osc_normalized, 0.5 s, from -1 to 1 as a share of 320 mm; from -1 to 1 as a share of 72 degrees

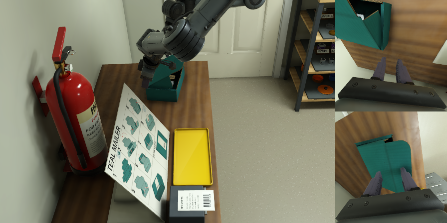R 370 -48 178, 0 9 -100, -100 5 0, 52. L 463 129 146, 30 -23 -92, 8 97 -22, 30. Base. Camera 99 1301 1025, 18 -74 -65, -98 -18 -7

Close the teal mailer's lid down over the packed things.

[-0.077, 0.002, -0.227, 0.000, 0.000, 0.000, -0.10, 0.169, -0.304, -0.143, -0.075, 0.111, -0.025, -0.69, 0.000, 0.000, 0.000]
